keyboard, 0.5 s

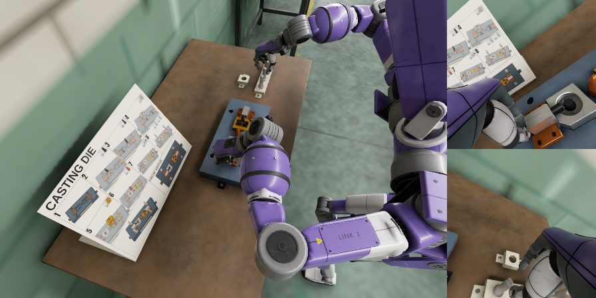R 147 678 852, 0 100 0, -78 0 63, 17, tips 15 25 124, 15 69 125, 6 44 74, -10 40 66. L 0 725 452, -1 100 -2, 96 0 -27, 0, tips 15 -38 124, 17 -54 125, 6 -43 69, -10 -41 61. Base. Camera 792, -1 82 57, 100 2 0

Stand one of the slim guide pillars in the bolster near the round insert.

R> f1 L> r2 z5 thumb 1 3 0 index 0 -4 0 middle 0 0 3 ring 0 0 3
